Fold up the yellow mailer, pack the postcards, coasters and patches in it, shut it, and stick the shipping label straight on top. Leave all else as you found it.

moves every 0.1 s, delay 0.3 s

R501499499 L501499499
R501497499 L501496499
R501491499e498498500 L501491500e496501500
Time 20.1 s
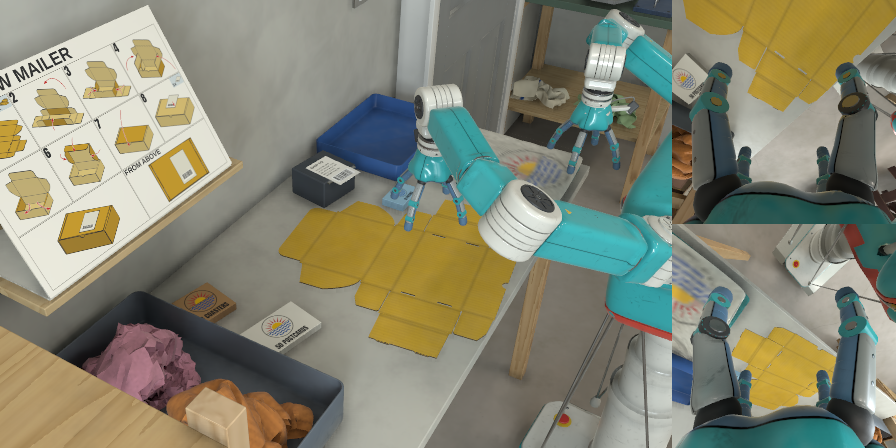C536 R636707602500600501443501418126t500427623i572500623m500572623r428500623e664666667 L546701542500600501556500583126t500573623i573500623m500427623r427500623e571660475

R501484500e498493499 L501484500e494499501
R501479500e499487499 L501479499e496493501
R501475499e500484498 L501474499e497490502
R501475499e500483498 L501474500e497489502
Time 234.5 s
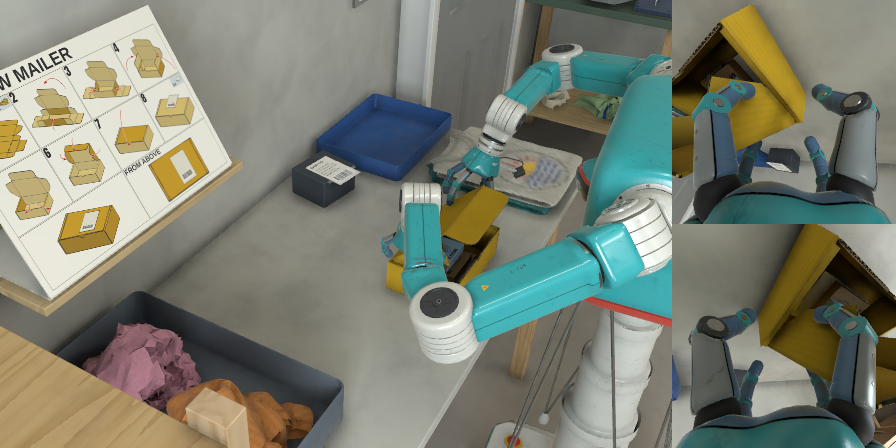C536 R575738601465592482434462436082t500453623i549500623m500549623r453500623e637686668 L540736547501592539473538412082t500547623i548500624m500451623r454500623e544692455

Ri497500500 L503449495499499500500i499500500m500498500
L512459501497494501500
Rm500493500 L522472506495489502500
L533488511492483502500
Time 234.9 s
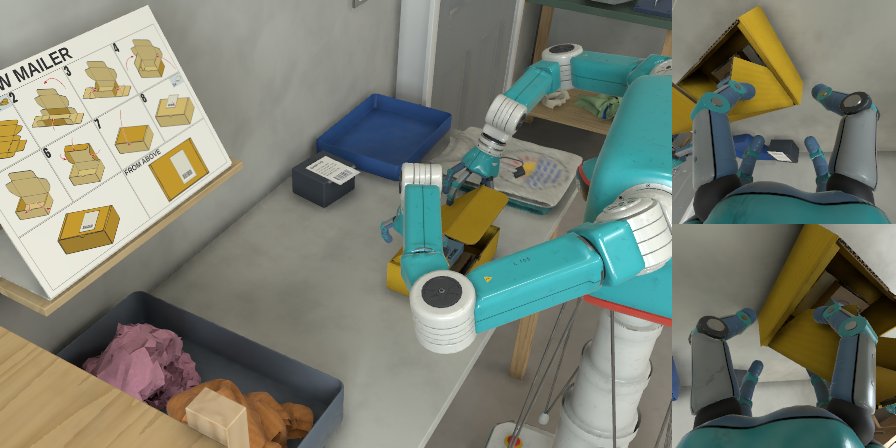C536 R575738601465592482434462436082t500453623i548500623m500549623r453500623e637686668 L540722544501592539472538412077t500547623i548500623m500456623r454500623e543683452

L540499515490478503500
Ri498500501m500492501 L543502517489475503500
L541503517489476502500e498488562
Ri498500500 L532509517489482498500e503487553
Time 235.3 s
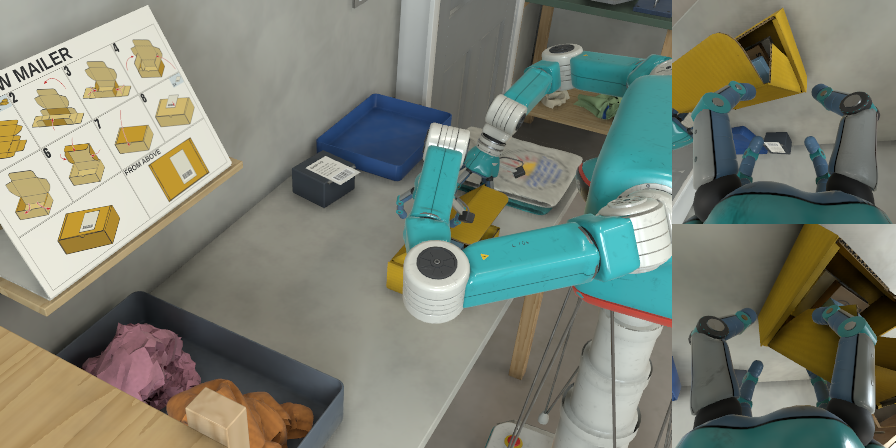C536 R575738601465592482434462436082t500453623i547500623m500549623r453500623e637686668 L549710547494595532487531406079t500547623i547500623m500454623r454500623e539676461

Rm500491500 L522516517489488493500e505500539
L512519515491494490500e505509525
R501500501m500491499 L506518512494498491500e504512514
R502500509 L503512508496500494500e503511508
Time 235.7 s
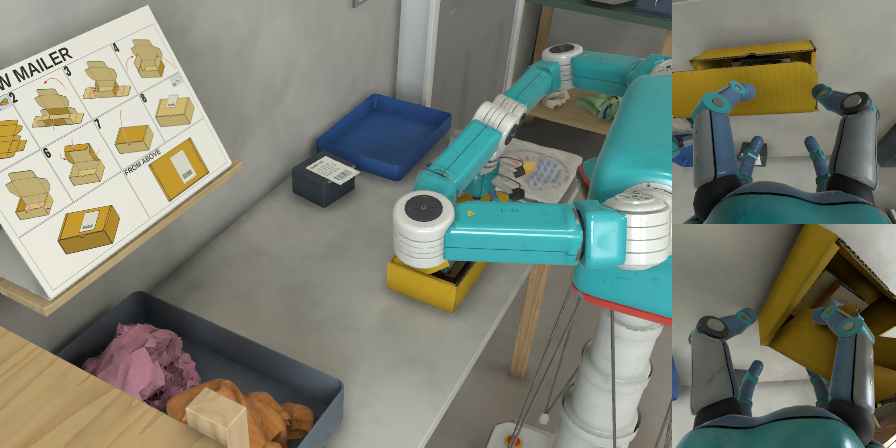C536 R575737601465592482434462436082t500453623i547500624m500548624r453500623e637686668 L565713555486598512519514403079t500547623i547500623m500454623r454500623e537671487

R501502518m500491499 L502507504
R491507525500499500500 L502502502500500499500
R480514526i501500500m500503500 L502501501
R478519524m500506501 L503500504
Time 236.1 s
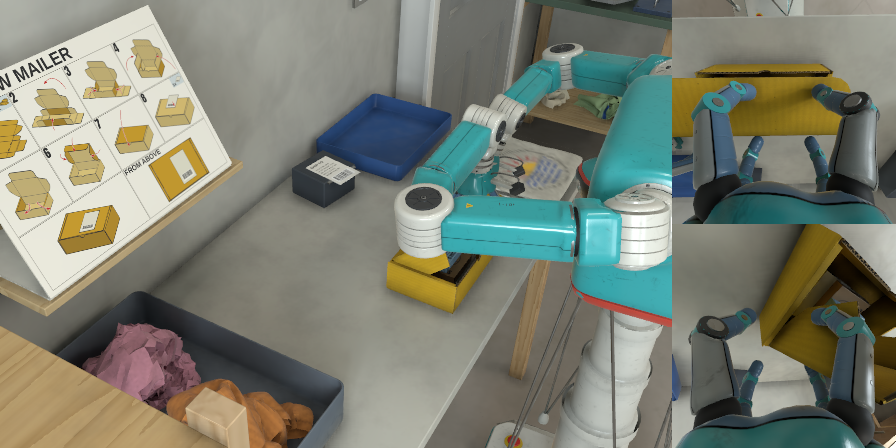C536 R575738603465592482434462436078t500453623i546500623m500544623r453500623e638686669 L568720560498600501525501403080t500547623i547500623m500454623r454500623e539675495

R482522519m500507501 L506499507
R488523512m500504500 L508499511
R495522503 L509499513
R502514497 L509499513
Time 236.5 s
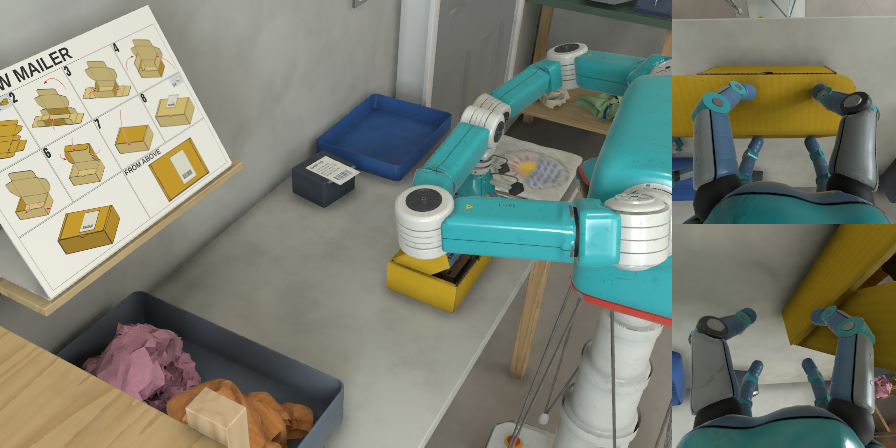C536 R569743612466592481434462435074t500453623i546500623m500541623r453500623e641687670 L569721561499600501525501403080t500547623i547500623m500453623r454500623e540676496

R507506493m500501500 L509499513
L509499513
R503500498 L509499512
R501499499 L506499507
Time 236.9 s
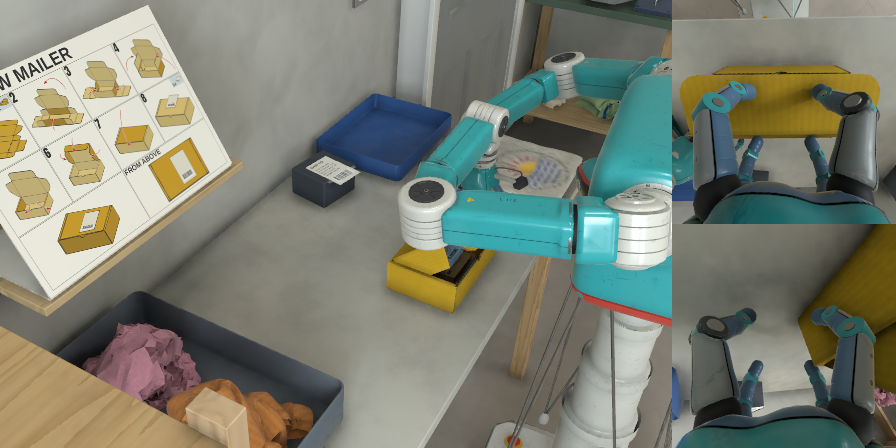C536 R565753616466592481434462435079t500453623i546500623m500546623r453500623e640692668 L572721567499600500525501403080t500547623i547500623m500453623r454500623e541676502

Li500500501
hold
hold
hold
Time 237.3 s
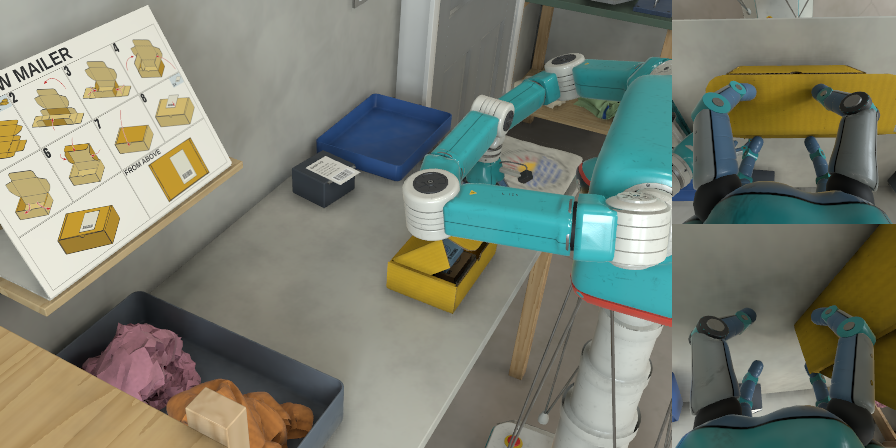C536 R566754615465592481434462435080t500453623i546500623m500547623r453500623e641693668 L575721572499600500525501403080t500547623i547500623m500453623r454500623e543676508

hold
L500506500507500511500
R501499500 L499513501513499521500
R502499499 L497514503511499518500i499500499
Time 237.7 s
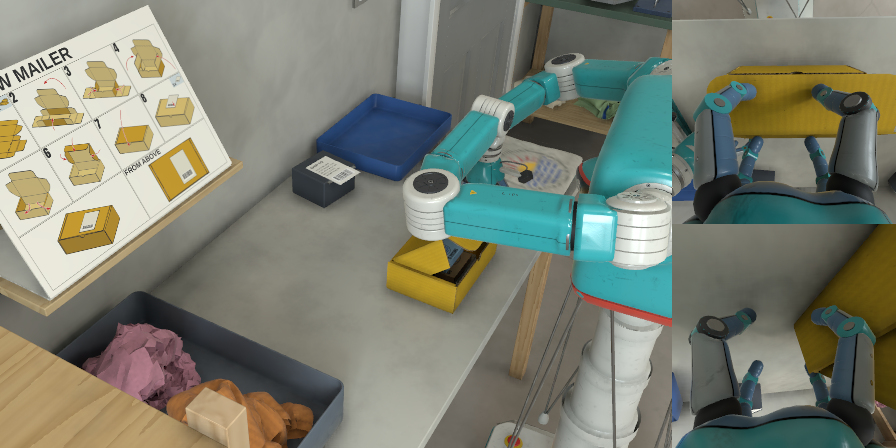C536 R566754615465592481434462435080t500453623i546500623m500547623r453500623e641693668 L575721572499600501525501403080t500547623i547500624m500453623r454500623e543676508

R502499499 L493514505506500510500
L489513507501500502500
R501499500 L488511507497499496500
L490510506496499494500
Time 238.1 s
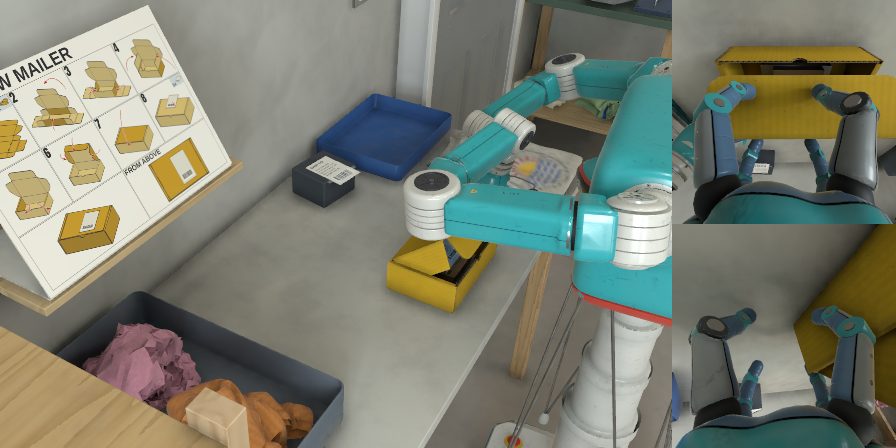C536 R567754614465592481434462435080t500453623i546500623m500547623r453500623e641693668 L574725573478597513524518405080t500547623i547500623m500453623r454500623e543676508

R501499499 L494511504496500494500
R501499499 L500513499499500499500
L506514496503500505500i498500501
Rm500499500 L509514494505500508500t500498500
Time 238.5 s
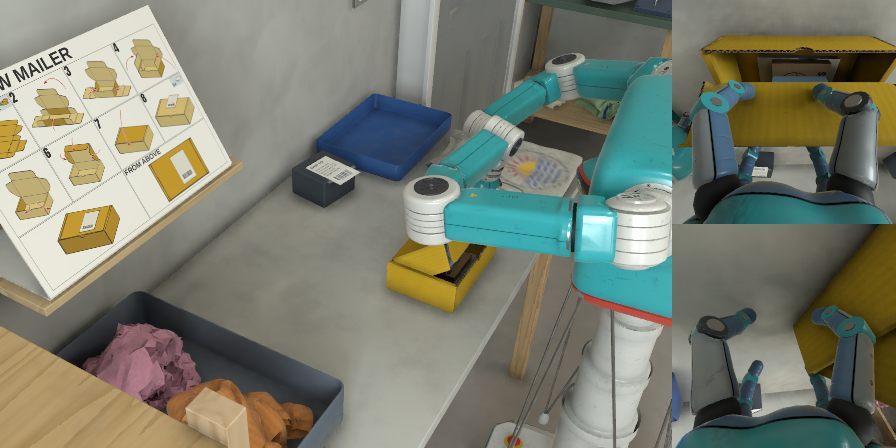C536 R567754614465592481434462435080t500453623i546500623m500547623r453500623e641693668 L570730575480597512525517405080t500547623i548500623m500453623r454500623e544679507

L509513494505500508500r502500500
L507508496502500505500t500494500i491500500m500508500r508500500
L504503498500500501500t500492499i488500499m500513499r513500499
Lt500492499i487500499m500515499r515500499
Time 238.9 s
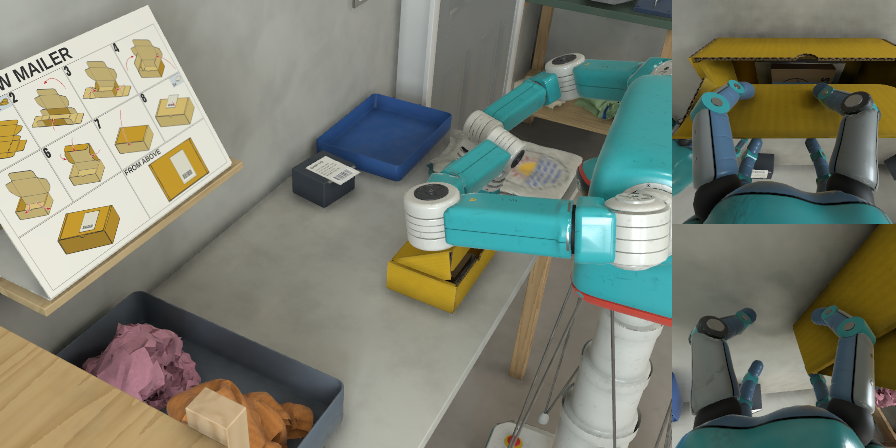C536 R567754614465592481434462435080t500453623i546500623m500547623r453500623e641693668 L570735575477596513524519405083t500548623i549500623m500452623r452500623e544682507

Lt500492499i487500498m500518498r517500498
Lt500492499i487500498r517500498
Lt500494500i491499499m500513499r513499499
Lt500497500i495499500m499508500r508499500
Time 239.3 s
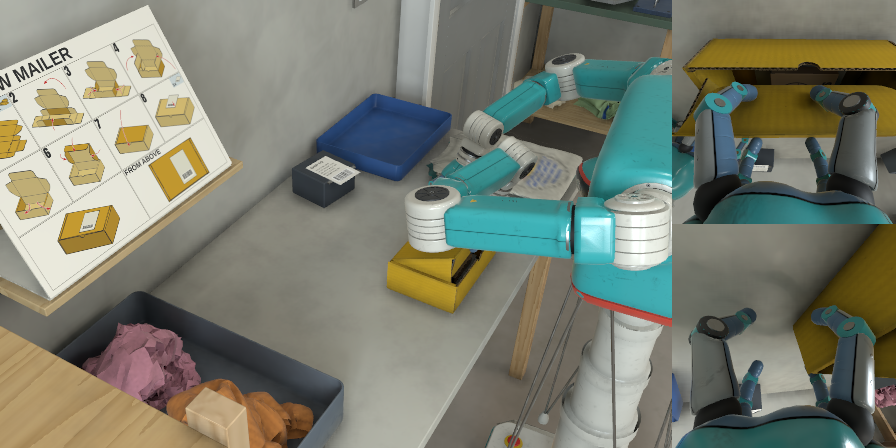C536 R567754614465592481434462435080t500453623i546500623m500547623r453500623e641693668 L572738574470594517523524406078t500544623i544500623m500452623r453500623e545683508

Lt500499500i498499500m499505500r506499500
L502501498498500497500t500501500i499499500m499504500r504499500
L502499498494500491500i500499500m499503500r503499500
L503497498490501484500t500501500i500499500m499502500r503499500
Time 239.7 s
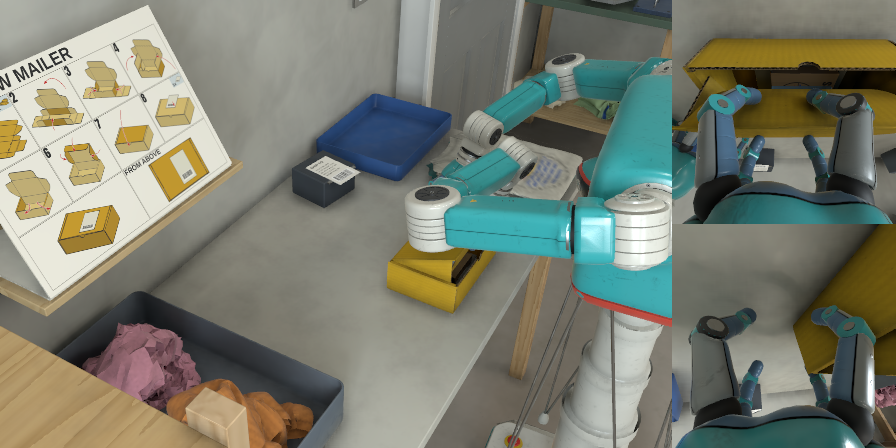C536 R567754614465592481434462435080t500453623i546500623m500547623r453500623e641693668 L572738574470594517523524406070t500540623i541500623m500457623r457500623e545683508

L503496498488501481500m499502500r502499500
R500497501 L503497499488501481500i499499499r502499500
R497489508 L503501499488501481500
R496480516 L502504500489500482500
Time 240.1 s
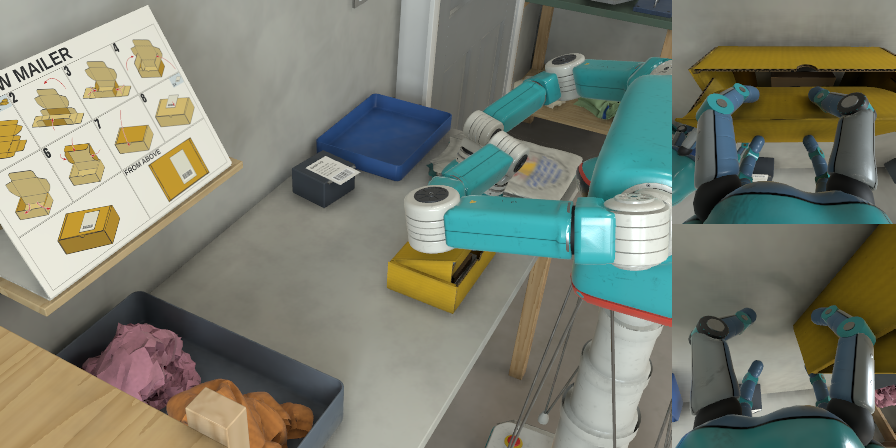C536 R567754614465592481434462435080t500453623i546500623m500547623r453500623e641693668 L572737574481598511524515404075t500543623i543500624m500455623r457500623e544683507

R503471523 L502507500492500488500t500496500i496500500m500504501r503500501
R512463529e521471517 L502510499i494500500
R517461531 L501511499498501497500t500491499i488500499m500509500r508500500
R516463527 L501509499t500499500i496500500m500504500r502500500
